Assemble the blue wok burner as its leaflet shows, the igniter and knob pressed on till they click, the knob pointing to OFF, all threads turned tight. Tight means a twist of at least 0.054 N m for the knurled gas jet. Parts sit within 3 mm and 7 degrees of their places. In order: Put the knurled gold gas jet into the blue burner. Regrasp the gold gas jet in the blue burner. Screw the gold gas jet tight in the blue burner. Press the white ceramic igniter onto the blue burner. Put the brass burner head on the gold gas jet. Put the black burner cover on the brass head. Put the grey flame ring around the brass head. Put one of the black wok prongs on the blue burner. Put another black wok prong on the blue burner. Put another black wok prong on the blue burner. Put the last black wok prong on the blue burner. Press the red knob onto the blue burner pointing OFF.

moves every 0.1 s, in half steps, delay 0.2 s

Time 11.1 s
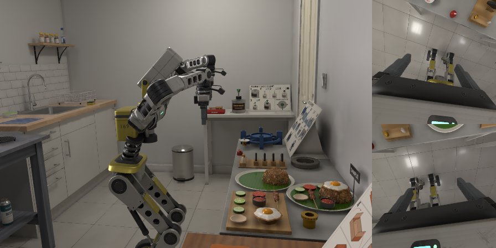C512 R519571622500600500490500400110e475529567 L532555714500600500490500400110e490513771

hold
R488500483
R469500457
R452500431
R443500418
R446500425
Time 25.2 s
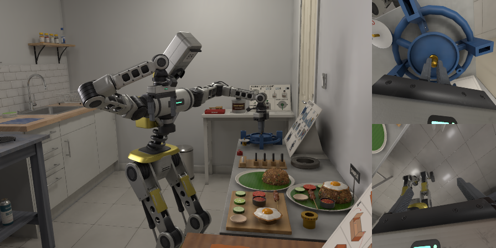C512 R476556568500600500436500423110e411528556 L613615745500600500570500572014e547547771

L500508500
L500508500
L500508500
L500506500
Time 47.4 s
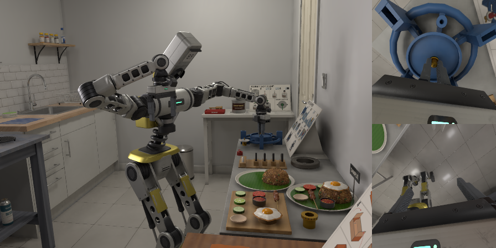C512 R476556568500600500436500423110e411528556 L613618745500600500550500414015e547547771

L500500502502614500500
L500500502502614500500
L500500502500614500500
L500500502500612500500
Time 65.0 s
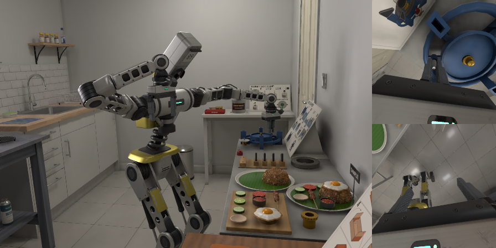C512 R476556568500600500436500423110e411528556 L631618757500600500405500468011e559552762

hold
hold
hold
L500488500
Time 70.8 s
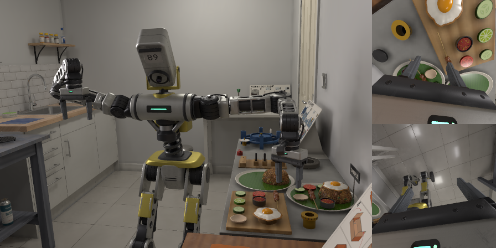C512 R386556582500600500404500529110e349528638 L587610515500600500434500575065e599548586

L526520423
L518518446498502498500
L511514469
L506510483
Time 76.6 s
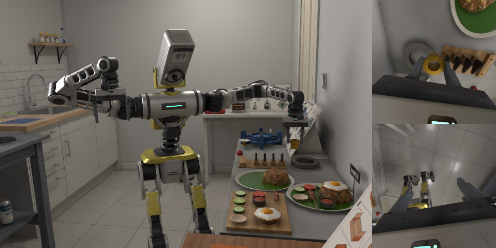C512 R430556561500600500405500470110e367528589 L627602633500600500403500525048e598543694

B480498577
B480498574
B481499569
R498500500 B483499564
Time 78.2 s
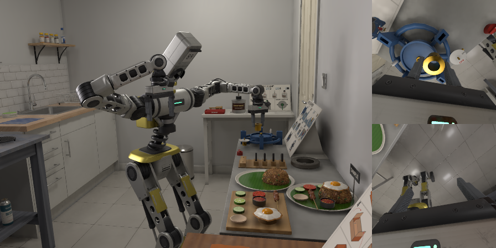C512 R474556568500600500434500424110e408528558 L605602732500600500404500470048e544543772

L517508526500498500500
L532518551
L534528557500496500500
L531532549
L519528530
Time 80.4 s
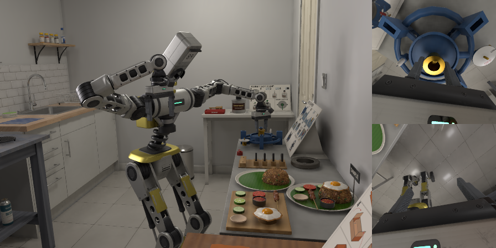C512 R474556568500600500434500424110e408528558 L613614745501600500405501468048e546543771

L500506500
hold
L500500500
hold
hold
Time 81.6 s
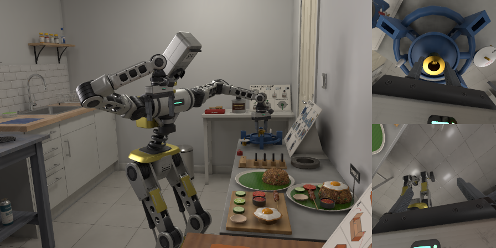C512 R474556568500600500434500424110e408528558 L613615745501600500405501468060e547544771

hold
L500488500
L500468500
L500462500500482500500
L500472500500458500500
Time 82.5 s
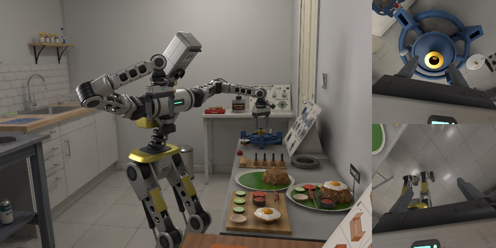C512 R474556568500600500434500424110e408528558 L613608745501600500418501443074e546543771

L502494502498420500500
L502496502498424500500
L502496500498434500500e502506500
L500496502500448500500
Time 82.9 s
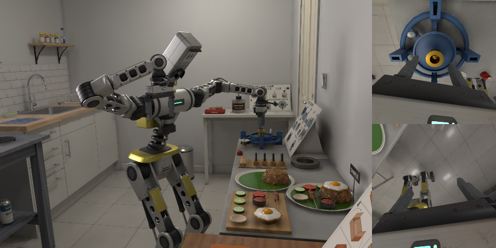C512 R474556568500600500434500424110e408528558 L613606745501600500466501406074e546542771

L500498500500468500500
hold
hold
hold
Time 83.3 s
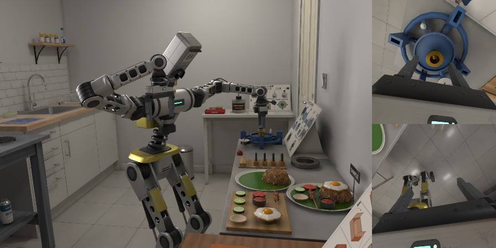C512 R474556568500600500434500424110e408528558 L613605746501600500503500400074e546542771

B500500496
B500500486
B500500473
B500500460
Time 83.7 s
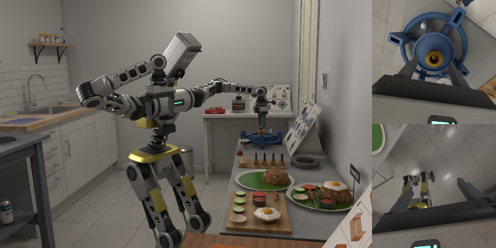C512 R474556568500600500434500425110e408528558 L614605745501600500505500400074e546542771

R498500500 L502500498 B500500448
B500500439
L500500498 B500500432
L500500498 B500500428
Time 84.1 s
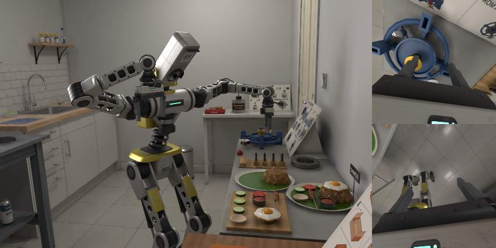C512 R462556568500600500426500433110e395528565 L621605727501600500493500400074e557542761

R498500500 B500500427
B500500428
B500500432
B500500438
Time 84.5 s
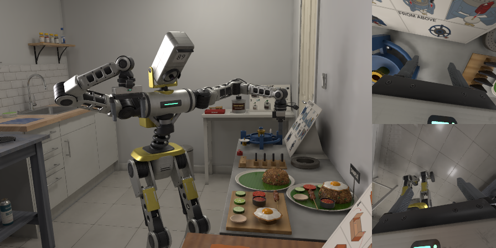C512 R439556571500600500413500450110e374529583 L629606692500600500472500404074e574542738

B500500447
L500500502 B500500458
R502500498 B500500470
L500500502 B500500483
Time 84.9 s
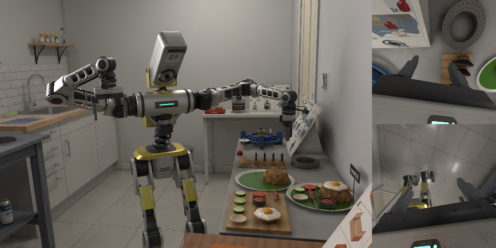C512 R422556577500600500406500466110e358529602 L630605663500600500456500410074e585542716

R502500500 L500500504 B502500493
R502500500 B509500494
B520500487
B532499478
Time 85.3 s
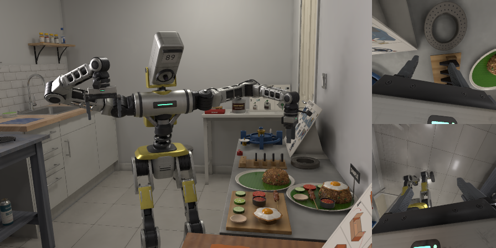C512 R415556581500600500403500474110e354528609 L629605650501600500449500414074e588542709

R500502496 L499500494 B542499471
B549499465
B556498460
R500500500 B561497456
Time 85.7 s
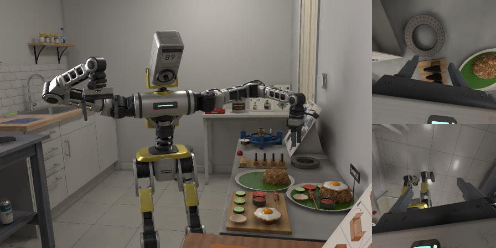C512 R412556572500600500402500480110e354528603 L630605628500600499443500418074e592542689

L500500496 B564497454
B565497454
B564497455
B561498457
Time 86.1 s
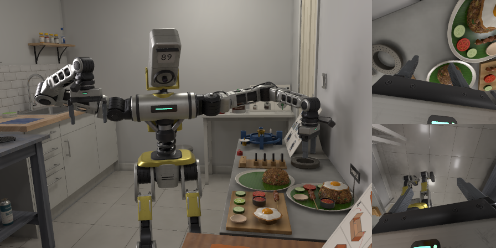C512 R405556553500600500400500493110e351528592 L628605580500600500433500426074e599542646

B557498460
L500500502 B550498464
L500500502500500500500 B542499470
B532499477
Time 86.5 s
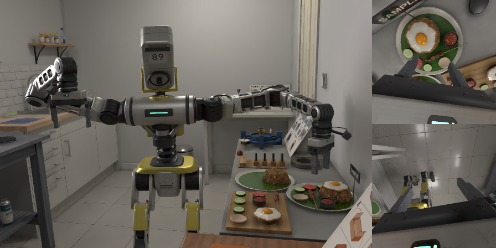C512 R395556536500600500400500506110e347528582 L620605532500600500424500435074e600542602

B522500484
L500498504 B511500492
hold
L502500504
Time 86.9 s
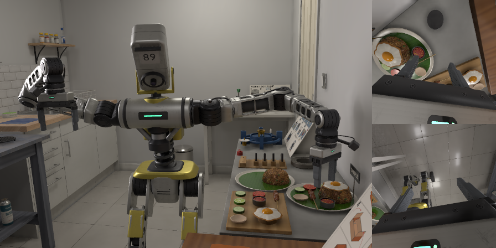C512 R388556526500600500401500514110e344528576 L613606507500600500419500441074e597542577

R500500500
hold
hold
hold
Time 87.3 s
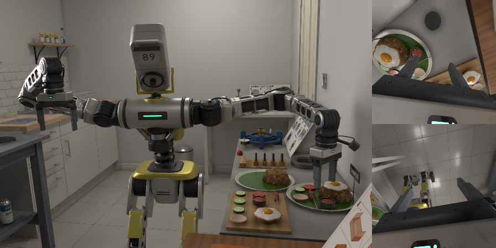C512 R388556527500600500401500514110e343528576 L613605506500600500419500441074e597542577

L520516484500486500500
L542532465500472500500
L559546451500460500500
L565550449500456500500
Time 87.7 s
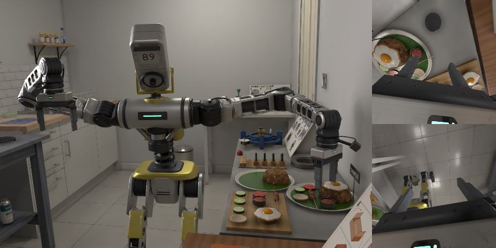C512 R388556526500600500401500514110e344528576 L614607505500600500422500438074e598543575

L556546456500462500500
L543538467500472498500
L526526481500482498500
L513516491500492498500
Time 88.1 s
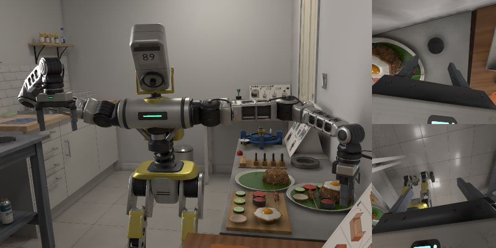C512 R388556526500600500401500514110e343528576 L626616495499600500441500420074e597550559

L506508495
L502504500500498498500
L502502500
hold
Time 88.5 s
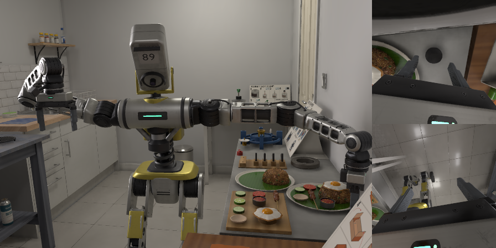C512 R388556526500600500401500514110e343528576 L631621491500600500450500413074e596553554

hold
hold
L500528500
L502552500498500502500
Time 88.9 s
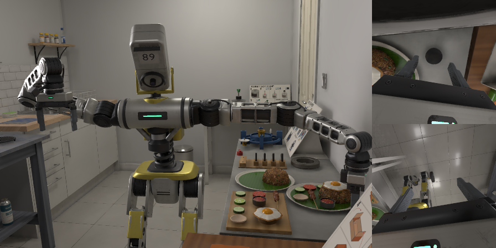C512 R388556526500600500401500514110e344528576 L631621491501600500451500413074e596553554

L500550500
L500534500
L500518502
L500506500
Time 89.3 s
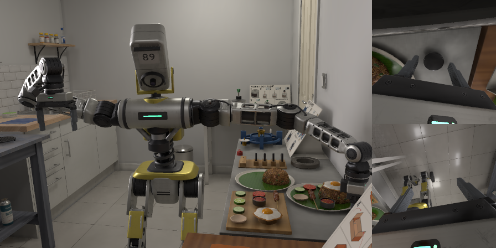C512 R388556526500600500401500514110e344528576 L631630491500600499451499413074e596555552

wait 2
L500500500500500500460
L500500500500500500460
L500500500500500500460
L500500500500500500460
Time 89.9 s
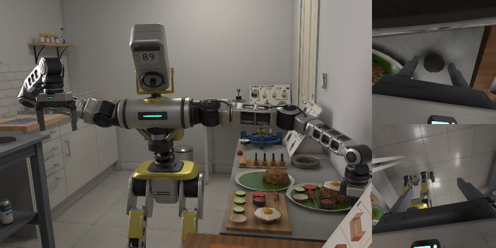C512 R388556526500600500401500514110e344528576 L631632492500600499451499413074e596556551

L500500500500500500490
L500500500500500500490
L500494500500500500490
L500482500
L494464503
L481446510
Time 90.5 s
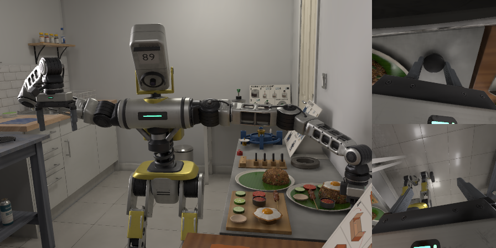C512 R388556526500600500401500514110e344528576 L631631492500600499451499413050e596556551

L466432520
L451426529
L441432535
L435442535
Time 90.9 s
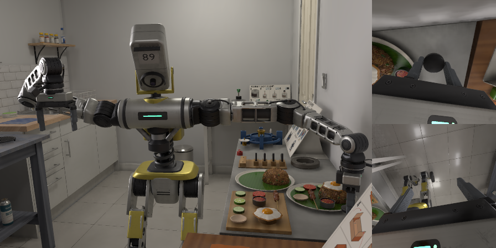C512 R388556526500600500401500514110e344528576 L627621494500600499451499413050e597551558

L443454532e499480550
L455466527502500500500e498488538
L472480517e498494522
L487492507
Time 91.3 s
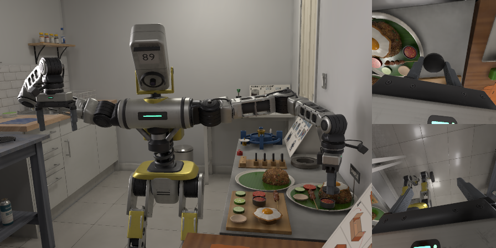C512 R388556526500600500401500514110e344528576 L614608501501600499451499413050e598544571

hold
hold
B499500501
B494500504
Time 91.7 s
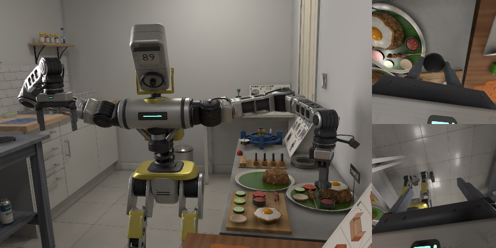C512 R388556526500600500401500514110e344528576 L610605503501600500451500413050e598543574

B484500511
B473499520
L502498504 B462499529
B453499535
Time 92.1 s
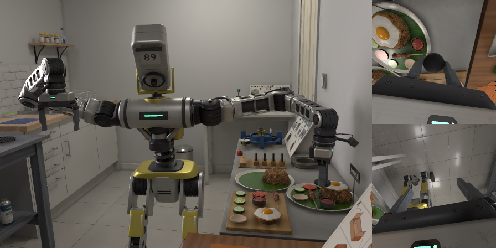C512 R390556528500600500401500512110e344528577 L613605511501600500453501412050e598543579

B446498540
R502500502 L500498504 B440497544
R500500500 L500498502 B436497547
B435497549
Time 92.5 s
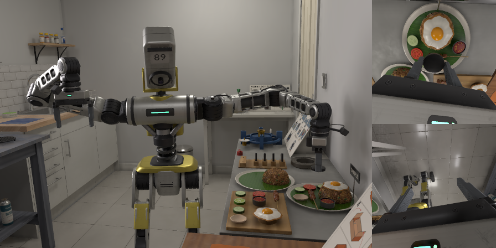C512 R400556541500600500400500500110e348528583 L623605549501600500463500407050e600543612

B436497549
B438497547
B442498544
B447498540
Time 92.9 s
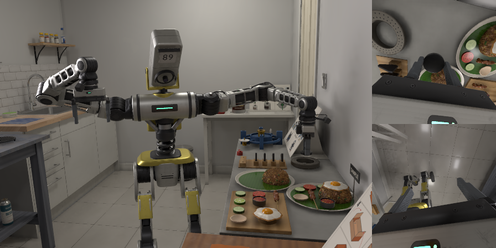C512 R410556560500600500401500485110e352528594 L630605601501600500477500403050e598543660

B455499534
B465499526
B475499519
L500500496 B485500511
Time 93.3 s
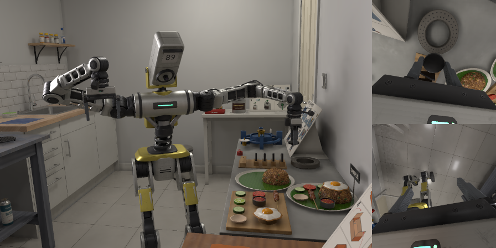C512 R415555576500600500403500474110e355528603 L629605642501600500489500401050e590543699

R498502498 L500500496 B495500506
L500500496 B501500510
B501500523
L500500502 B500500538
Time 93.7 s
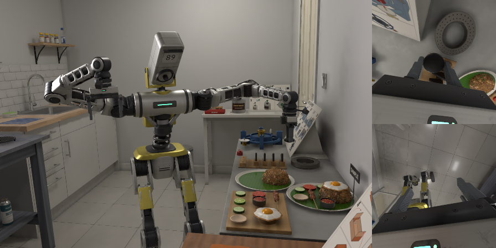C512 R417556579500600500404500471110e355528606 L628605652501600500492500400050e586543711

R502498504 L501500506 B499500550
B499500559
R502500498 B500500566
L500500502 B500500571
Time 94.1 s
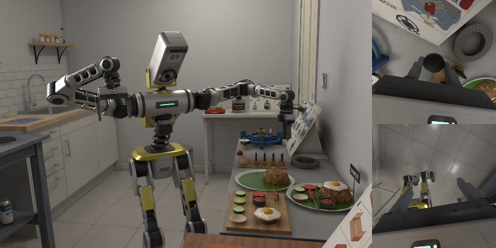C512 R429556574500600500409500459110e363528594 L629605673501600500505500400050e582543723

L500500502500498500500 B500500573
B500500572
L500498500 B500500568
B500500562
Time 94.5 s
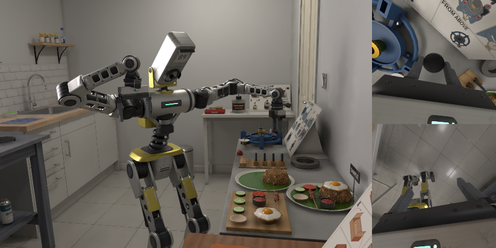C512 R451556568500600500420500440110e382528574 L625605709501600500527500404050e568543747

B500500553
R498500500 B500500542
L500498498 B500500529
B500500516
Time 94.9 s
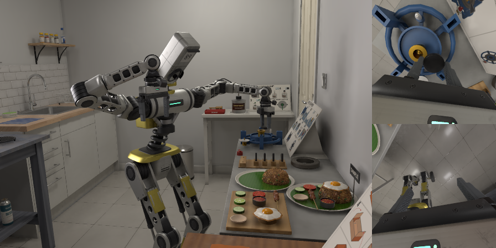C512 R468556567500600500431500428110e402528560 L617605735501600500542500409050e552543765

R498500500 L502500496500502500500
hold
hold
hold
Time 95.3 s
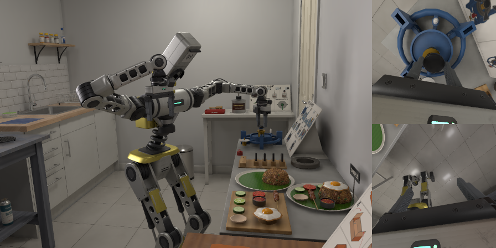C512 R474556568500600500435500424110e409528557 L613605743501600500547500412050e546543770

L497504508500498500500
L496508515
L495510513
L499508506
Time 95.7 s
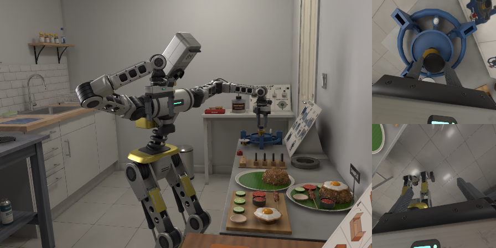C512 R474556568500600500435500424110e408528557 L613606744500600500547500412050e546543770

L500506500
hold
L500502500
hold
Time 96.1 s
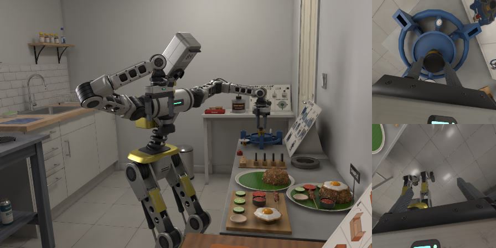C512 R474556568500600500435500424110e408528557 L613608745500600500548500412050e545542770

hold
hold
L500500500500498500500
L502502502
L502504502
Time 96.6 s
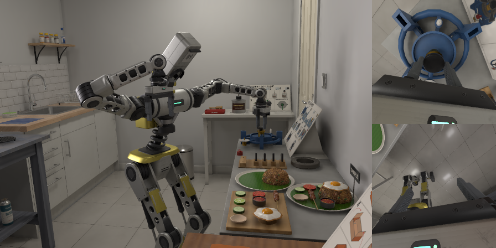C512 R474556568500600500435500424110e408528557 L613608745501600500548500412050e545542770

L500508500
L500510500
L500510500
L500510500
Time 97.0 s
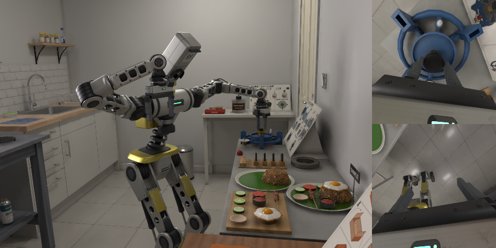C512 R474556568500600500435500424110e408528557 L613609745501600500548500412050e546542770

L500510500
L500508500
hold
L500500500500500500500
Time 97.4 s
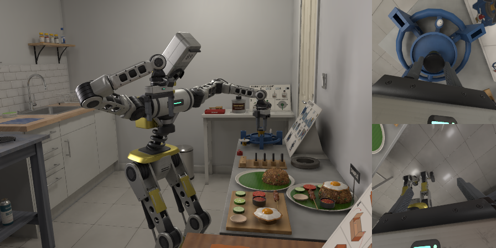C512 R474556568500600500435500424110e408528557 L613611745501600500548500412050e546543770

hold
hold
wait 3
L500502500500500500514
hold
